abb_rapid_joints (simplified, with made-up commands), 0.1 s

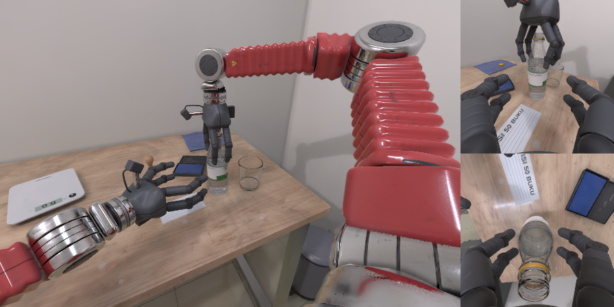R joints -15 121 28 103 -61 85 -123, 460 -418 142, 0 1 -100, 85 -53 -1, 69, tips 18 -43 146, 18 42 146, -18 42 147, -18 -42 146. L joints 83 10 -86 103 -140 16 -52, 443 -286 129, 12 -98 -13, -99 -12 0, 94, tips 18 55 146, 18 -55 147, -18 -55 147, -18 56 147. Torso joints 335. Camera 116 -70 405, 56 -67 -48, -77 -64 0
T_ROB_R: MoveAbsJ [-15.3,121.4,27.7,103.4,-61.2,85.1,-122.5], v10, fine, tool0;
T_ROB_R: g_MoveTo 69.3;
T_ROB_R: Set_thumb [18.4,-43.3,146.3];
T_ROB_R: Set_index [18.4,42.0,146.5];
T_ROB_R: Set_middle [-18.4,42.1,146.6];
T_ROB_R: Set_ring [-18.4,-42.0,146.5];
T_ROB_L: MoveAbsJ [83.5,9.9,-85.6,103.4,-140.0,15.8,-52.4], v10, fine, tool0;
T_ROB_L: g_MoveTo 94.4;
T_ROB_L: Set_thumb [18.4,55.4,146.5];
T_ROB_L: Set_index [18.4,-55.0,146.6];
T_ROB_L: Set_middle [-18.4,-55.0,146.8];
T_ROB_L: Set_ring [-18.4,55.6,146.8];
Set_torso [335.0];

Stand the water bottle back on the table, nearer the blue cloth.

T_ROB_R: MoveAbsJ [-15.8,120.8,27.1,104.4,-62.1,83.7,-122.1], v100, fine, tool0;
T_ROB_R: g_MoveTo 59.0;
T_ROB_R: Set_thumb [18.4,-37.3,146.3];
T_ROB_R: Set_index [18.4,34.0,146.5];
T_ROB_R: Set_middle [-18.4,34.1,146.6];
T_ROB_R: Set_ring [-18.4,-34.0,146.4];
T_ROB_L: g_MoveTo 94.9;
T_ROB_L: Set_thumb [18.4,55.1,146.5];
T_ROB_L: Set_index [18.4,-55.4,146.6];
T_ROB_L: Set_middle [-18.4,-55.3,146.7];
T_ROB_L: Set_ring [-18.4,56.0,146.7];
